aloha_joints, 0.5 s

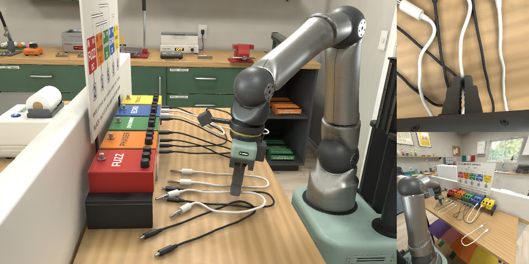R joints -35 9 5 103 -5 65 53, 400 281 32, 9 -1 -100, -19 -98 -1, 4. Torso joints 334. Camera 536 941 409, -7 -93 -35, -100 7 3
[-0.617, 0.153, 0.088, 1.805, -0.089, 1.126, 0.933, 0.04, 0.334]

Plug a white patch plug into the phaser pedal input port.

[-0.675, 0.025, 0.151, 1.955, -0.082, 1.109, 0.942, 0.00, 0.334]
